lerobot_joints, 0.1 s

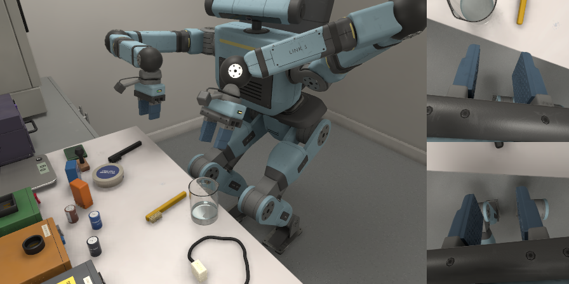R joints 97 18 -86 96 -92 92 -107, 579 -4 104, 17 3 -98, 8 -100 -1, 41. L joints -32 135 34 110 98 -54 55, 613 345 167, 49 4 -87, 4 -100 -3, 40. Torso joints 116. Camera 1084 869 600, -57 -63 -53, -74 68 -2
{"right_j1.pos": 97.3, "right_j2.pos": 17.9, "right_j3.pos": -86.1, "right_j4.pos": 96.0, "right_j5.pos": -91.8, "right_j6.pos": 91.7, "right_j7.pos": -106.5, "right_grip.pos": 43, "left_j1.pos": -32.1, "left_j2.pos": 135.1, "left_j3.pos": 34.0, "left_j4.pos": 110.4, "left_j5.pos": 97.7, "left_j6.pos": -53.5, "left_j7.pos": 54.6, "left_grip.pos": 43, "t1.pos": 115.7}

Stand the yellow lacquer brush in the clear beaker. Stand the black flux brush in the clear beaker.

{"right_j1.pos": 96.4, "right_j2.pos": 18.1, "right_j3.pos": -87.7, "right_j4.pos": 95.4, "right_j5.pos": -96.3, "right_j6.pos": 88.8, "right_j7.pos": -108.3, "right_grip.pos": 43, "left_j1.pos": -39.7, "left_j2.pos": 135.0, "left_j3.pos": 38.6, "left_j4.pos": 111.0, "left_j5.pos": 80.7, "left_j6.pos": -49.2, "left_j7.pos": 67.6, "left_grip.pos": 43, "t1.pos": 116.1}
